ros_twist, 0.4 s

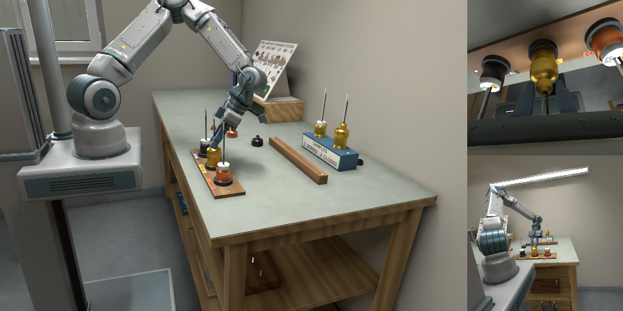R 394 -55 98, -50 10 -86, -18 -98 -1, 30. Base. Camera 215 -931 432, 25 89 -39, 97 -26 2

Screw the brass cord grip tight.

twist: {linear: {x: 0.000, y: 0.002, z: 0.000}, angular: {x: -0.01, y: -0.02, z: 1.93}}
gripper: {position: 0.030}
cmd_vel: {linear: {x: 0.000, y: 0.000}, angular: {z: 0.000}}
